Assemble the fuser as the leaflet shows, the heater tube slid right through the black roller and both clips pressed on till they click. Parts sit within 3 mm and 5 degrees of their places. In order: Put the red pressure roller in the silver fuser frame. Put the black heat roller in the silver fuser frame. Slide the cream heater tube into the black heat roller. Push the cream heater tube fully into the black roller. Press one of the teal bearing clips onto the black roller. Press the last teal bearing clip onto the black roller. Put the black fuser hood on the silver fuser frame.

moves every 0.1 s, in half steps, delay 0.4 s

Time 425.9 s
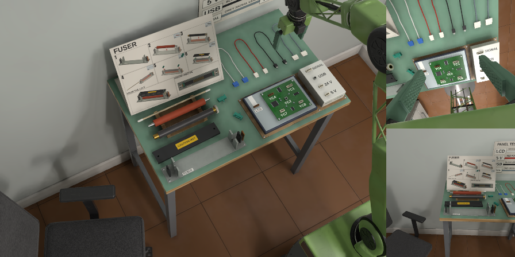C563 R597859527500600500589500546104e635739434

hold
B500500504
B500500513
B500500526
B500500539
B500500550
B500500560
B500500568
B500500574
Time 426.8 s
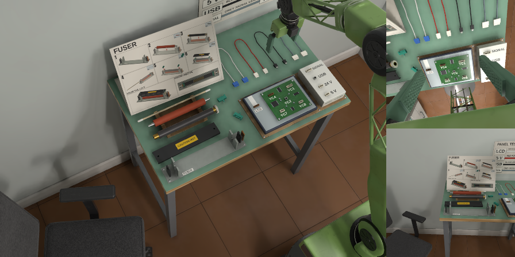C563 R588859523500600500586500550104e632739432

B500500577
B500500578
B500500576
B500500572
B500500566
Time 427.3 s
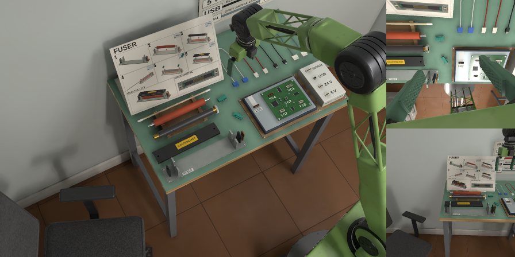C563 R546859497500600500572500569104e612739420

B500500558
B500500548
B500500536
B500500523
B500500510
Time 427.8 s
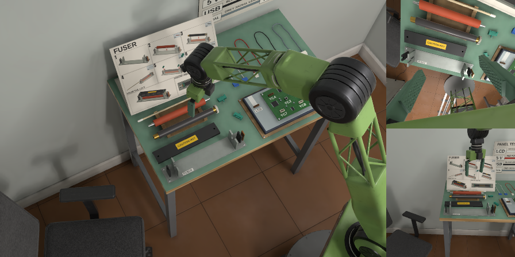C563 R510859458500600500551500586104e592739400

hold
hold
hold
hold
R499518518501492501460
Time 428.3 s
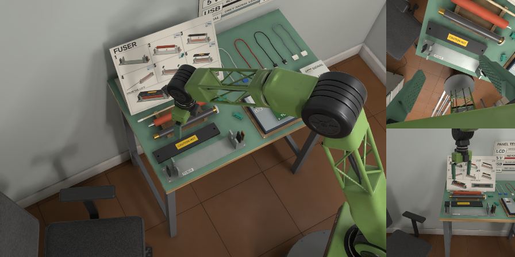C563 R499859441500600500543500590104e586739390

R497540541502482504460
R494560564502468507460
R495570575503454508460
R496576579502446510460
R495576578502444510500
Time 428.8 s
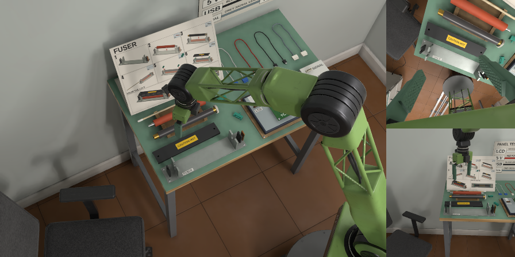C563 R499861444499600501539500592101e586739391

R495572575500444511500
R493572574500444511500
R495574575500448511500
R495574572499452510500
R494570555499466507500
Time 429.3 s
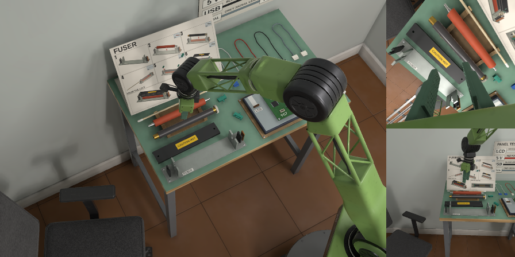C563 R498880464491600499496500600042e579748406

R494560536499480504500
R497534514
R499512504
R499500499
R500500500500500500500
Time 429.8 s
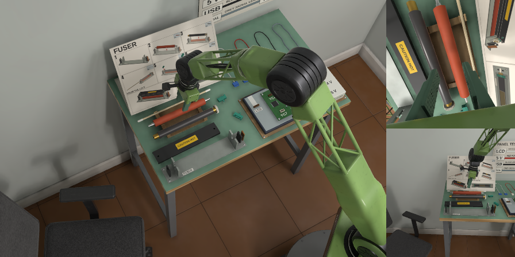C563 R496899481485599493457500590042e573762425

hold
R500502500
R496518499
R494542497
R491556495
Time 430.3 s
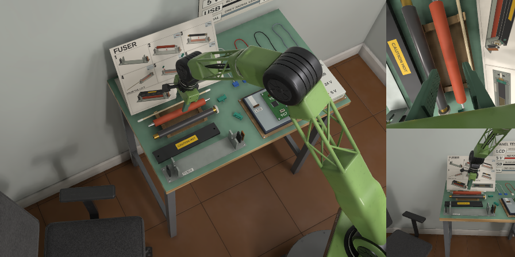C563 R496902482485599492455500589042e571765428

R491556495
R493548496500498500500
R496536499
R499520499
hold
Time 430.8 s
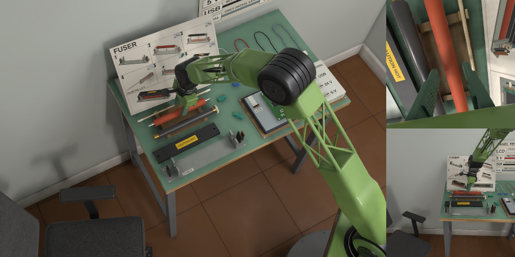C563 R495910482485599492455500589042e568769430

hold
hold
R499500501500500500460
R499500501500500500460
R500500500500500500460
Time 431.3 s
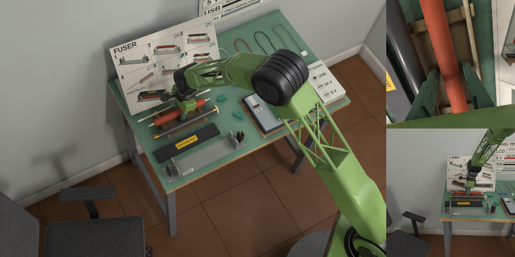C563 R494918481485599492454500589042e564773432

R500500500500500500466
R500498500
hold
hold
R500486500
R500472500
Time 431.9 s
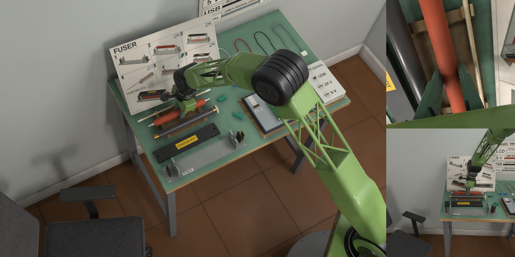C563 R494918481485599492454500589027e564773432

R504458493
R508450483
R523446456
R538448428501500499500
R549458411
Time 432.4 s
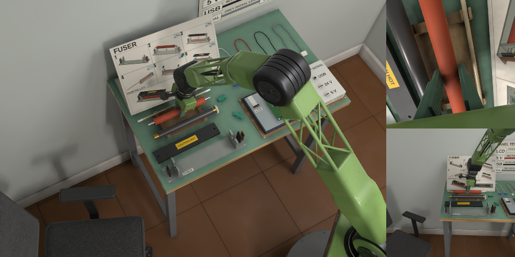C563 R494914481485599492454500589027e565772431

R552466405501500496500
R552474403500500494500
R552480400501502493500
R552490403
R550500407501500496500
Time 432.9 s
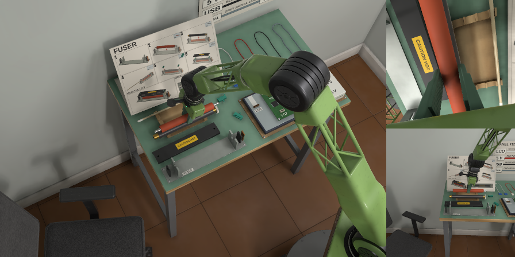C563 R501903467485599493454499589027e573759420

R539514427
R527526448
R514522474
hold
hold
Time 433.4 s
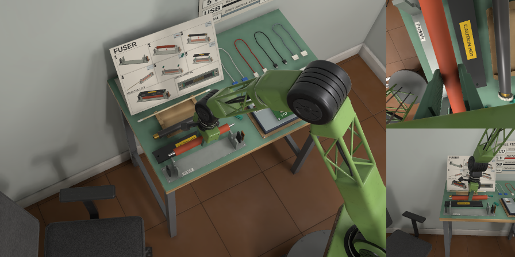C563 R516900440489599495455500589027e580746403

hold
R500508500
R500518500
R499526501
R500528500
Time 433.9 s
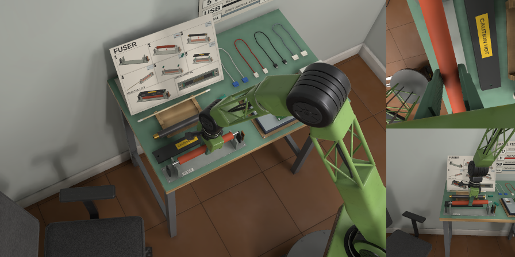C563 R518903435490599495455500589027e580746401

R500528500
R500526500
R500524500
R501522499
R499514499
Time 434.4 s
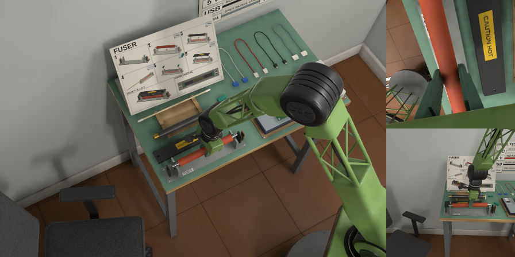C563 R518908435490599495455500589027e577749403

R494506497
R494504497500500503500
R497506500499500504500
R500508500497500503500
R500510500497500503500
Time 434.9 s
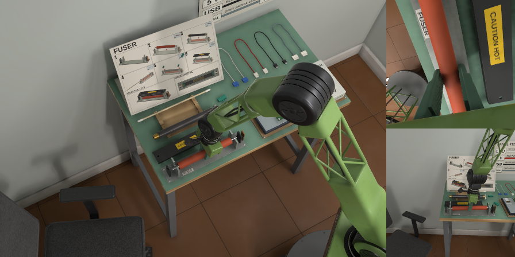C563 R517915435490599495454500589027e573752406

R500512500499502504500
R501508501499502504500
R501506501
hold
hold
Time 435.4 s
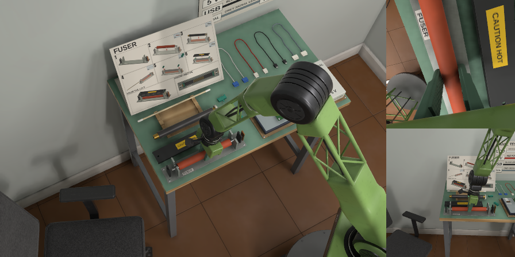C563 R517917434486599493454500589027e572753407

R500498500
hold
hold
hold
R500500500500500500515
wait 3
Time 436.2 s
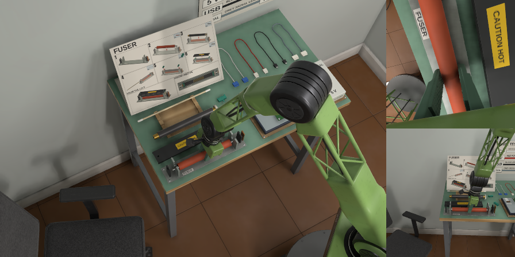C563 R517918435485599492455500589027e572754408

hold
hold
R503480503
R503458506
R500436517
R491430530
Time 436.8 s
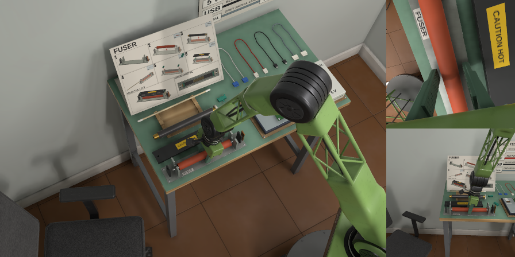C563 R517918435485599492455500589042e572754408

R479438554
R466456576499500501500
R460476589
R458486593
R458492590
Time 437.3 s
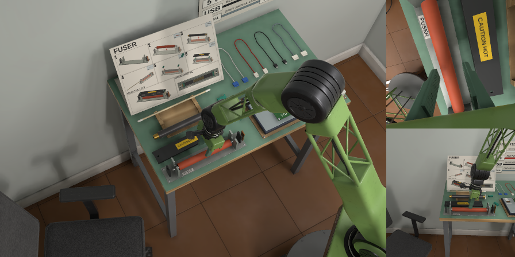C563 R517906438485599492454500589042e579748405

R461502584
R469512564
R477520542
R488516519
hold
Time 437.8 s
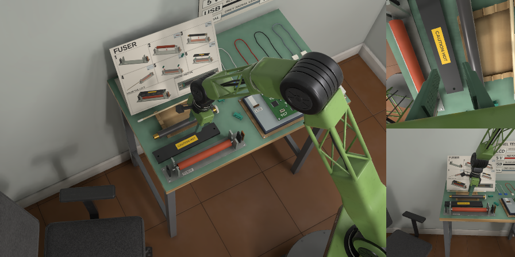C563 R507899460485598491454501589042e578753415

hold
hold
R496524499
R493546496
R490560496
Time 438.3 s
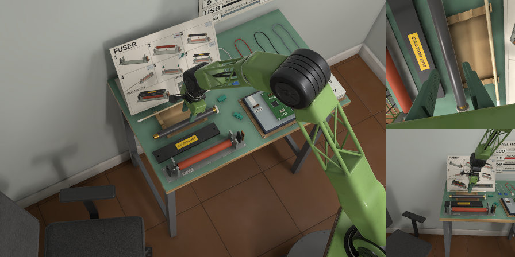C563 R502903470485598491454501589042e574759422

R491556495
R493546496
R496534496
R499516499
hold
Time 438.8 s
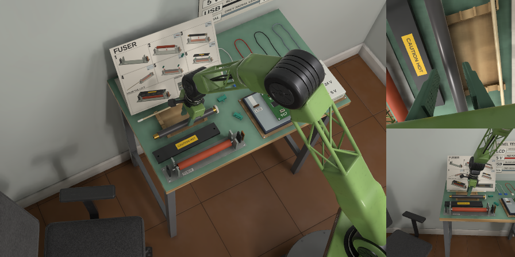C563 R501909470485598492454500589042e570763424

hold
R500498500500500500460
R500500500500500500460
R500500500500500500461
hold
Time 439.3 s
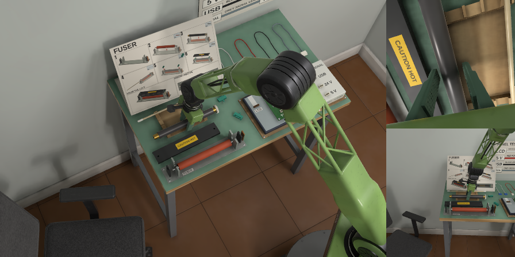C563 R500918469484598492454500589042e567767426

hold
hold
R500498500
R499486499
R499470499
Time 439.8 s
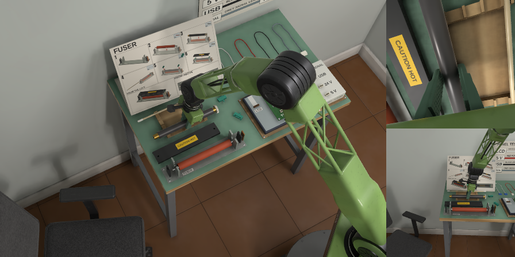C563 R500917469484598492454500589027e567767426

R504454493
R511446483
R524442454501500499500
R538444428503500497500
R548450413503500494500
R550458410501500493500
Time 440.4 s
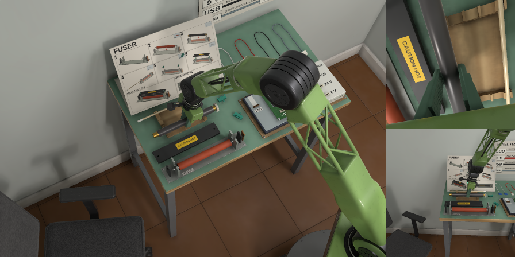C563 R500912468484598492455500589027e569764424

R550474407501500493500
R550490410
R537514430500500497500
R523528458500500497500
R509524481
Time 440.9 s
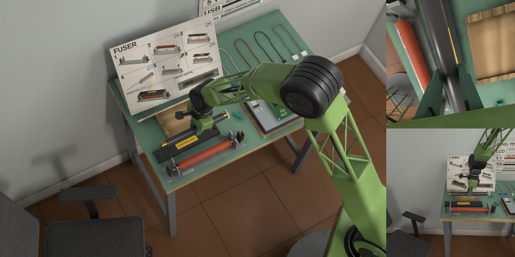C563 R510899450487599494455500589027e579749408

hold
hold
hold
R499506501
R499512501
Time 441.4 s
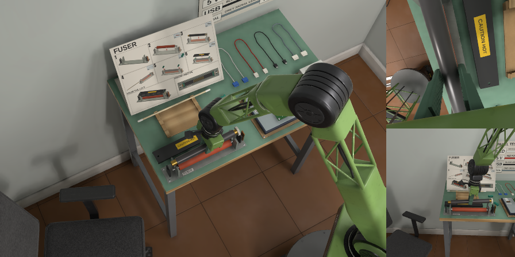C563 R518902435490599495455500589027e581745400

R499516501
R500516500
R501516499
R500516500
R497510500
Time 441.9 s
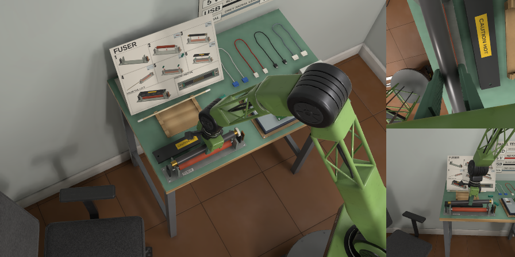C563 R518902435490599495455500589027e580746401

R496506499
R496506499500500503500
R496508499497500506500
R499510499
R500512500499500504500
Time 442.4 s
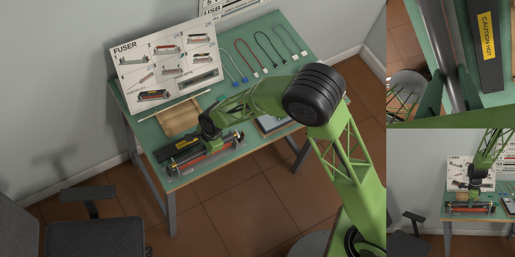C563 R518907435490599495455500589027e577748403

R500516500499500504500
R500514500497500503500
R500508500
hold
hold
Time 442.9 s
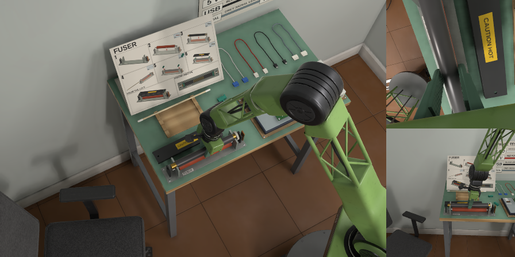C563 R517909435486599493454500589027e577749404

R500500500
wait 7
R500500500500500500515
hold
hold
hold
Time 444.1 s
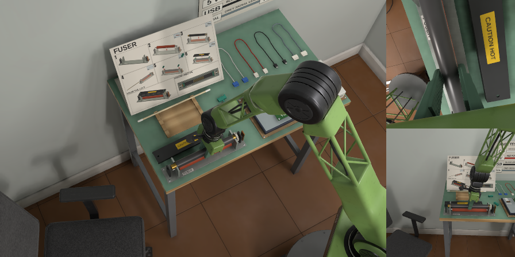C563 R517911435485599492454500589027e576750406

hold
hold
R504480501
R504456504
R495428509
R478416515
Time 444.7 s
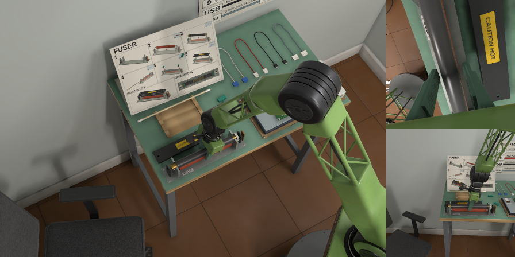C563 R517911435485599492454500589042e576750406

R451430531501500499500
R427456544501500496500
R409488552503500494500
R405504553504500493500
R406514554504500493500
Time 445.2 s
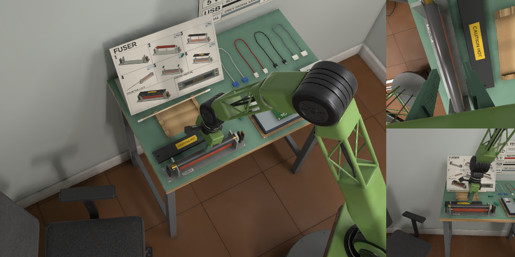C563 R515895437485599492454500589042e583744401

R405520556504500493500
R408520556506500494500
R406522554506500494500
R408520553506500494500
R408520553506500494500
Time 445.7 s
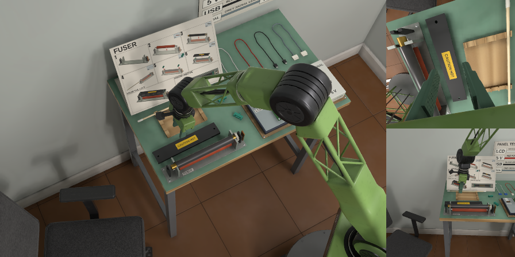C563 R491894451491599495454501589042e571753406

R408522553504500496500
R413526550504500496500
R433530538503500497500
R457532525
R479522513
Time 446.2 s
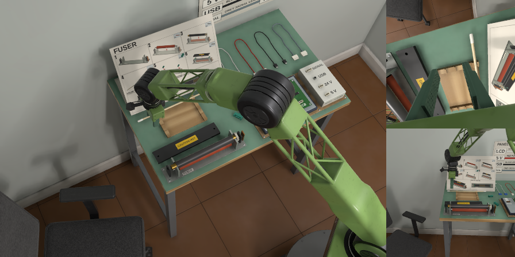C563 R467899465498600499454500589042e553772414

hold
hold
hold
R500524500500500500477
R500546500
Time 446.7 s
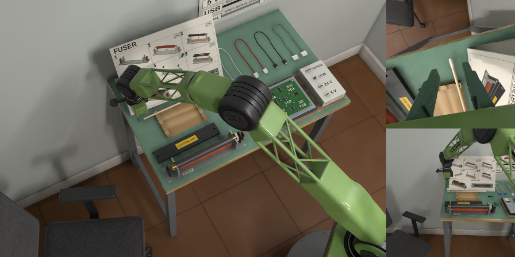C563 R454905473500600500454500589042e541788420

R499560499
R500558500
R500546500
R500534500
R501516499
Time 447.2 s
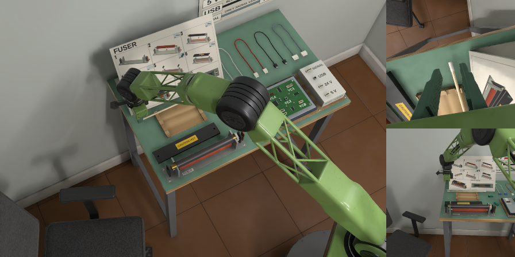C563 R454910473500600500454500589032e540790420

R500506500
hold
hold
R500500500500500500481
hold
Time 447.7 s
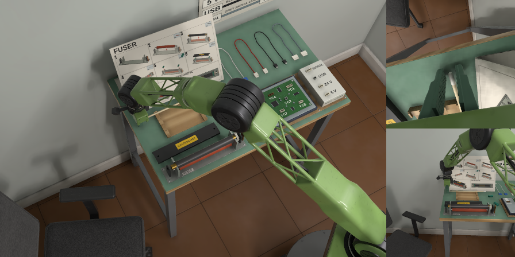C563 R454921473500600500454500589019e537795422

hold
hold
hold
hold
R500496500
R500482500
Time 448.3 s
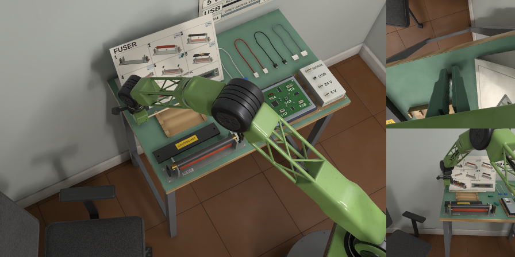C563 R454921473500600500454500589007e537795422

R499468499
R497458492
R491458478
R476466447
R463476415
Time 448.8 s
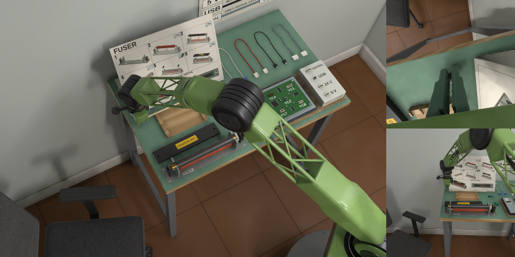C563 R454919473500600500454500589006e537794422

R457486401
R455484399
R454484401
R455484399
R457484401
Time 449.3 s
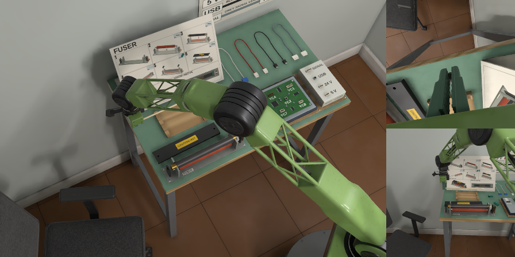C563 R450910465500600500454500589006e537789414

R457484401
R455486399
R455486399
R457490401
R457492401
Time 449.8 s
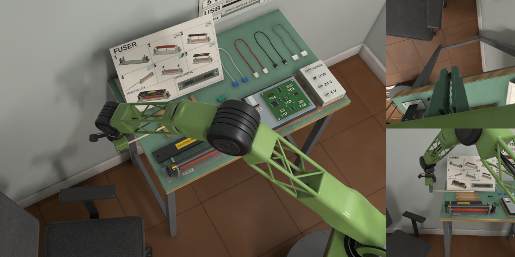C563 R438906438500600500454500589006e531787398

R455496399
R455500399
R455506402
R458512408
R467520427
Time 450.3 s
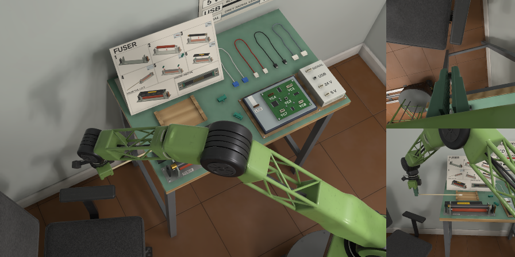C563 R425903409500600500454500589006e525787382

R479524452
R490518476
hold
hold
hold
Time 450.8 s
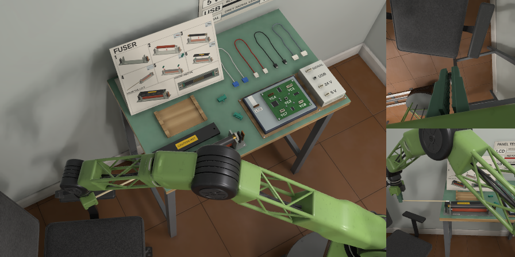C563 R414905384500600500454500589006e518793368

R500502500
R500504500
R500510500
R500512500
R500512500
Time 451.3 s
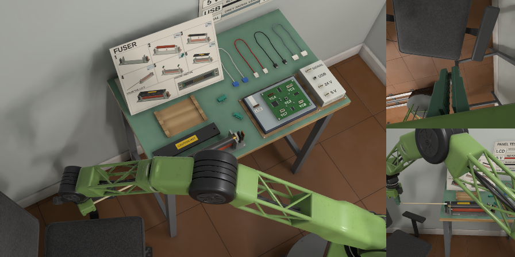C563 R413907381500600500454500589006e517795367

R500510500
R500510500
R500510500
R503508503
R507504504
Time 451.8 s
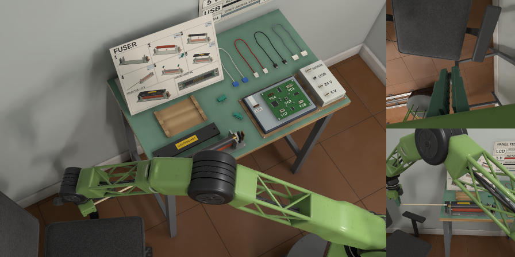C563 R413910381500600500454500589006e516796367

R511500505
R511498505
R510500507
R509500505
hold
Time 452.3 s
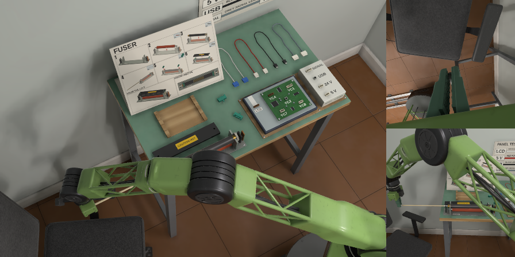C563 R414912382500600500454500589006e516796367

hold
hold
R519500509
R541500520
R563498533
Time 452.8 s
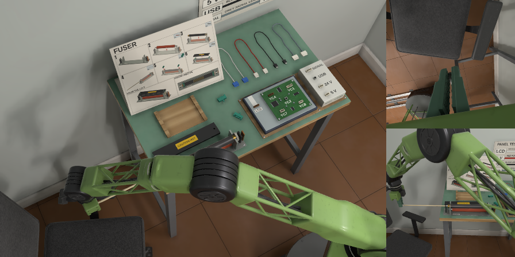C563 R416911383500600500454500589006e518794368

R574498538
R583498541
R586496543
R586498543
R584498542
